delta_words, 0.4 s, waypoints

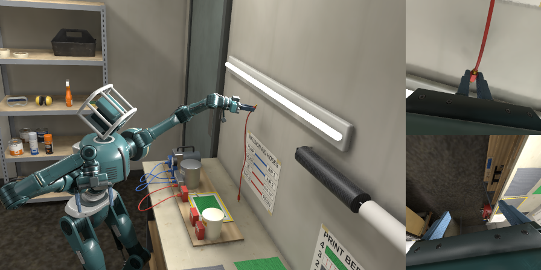R -358 810 1143, 21 88 -42, 89 1 46, 110. L 291 549 1700, 98 15 9, -10 0 100, 16. Base. Camera 1137, 3 39 92, 100 -7 0

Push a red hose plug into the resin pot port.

R right 0 L left 4 up 12 near 2 cw 4 close 16 B500500500
